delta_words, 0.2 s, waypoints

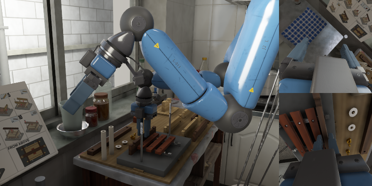R 19 409 967, -1 100 1, -88 -1 47, 19. L -149 161 569, -64 76 -7, -11 0 99, 94. Base. Camera 496, 0 24 97, 100 -1 0

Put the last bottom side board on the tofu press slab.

R right 10 up 23 away 2 L right 0 B500500500
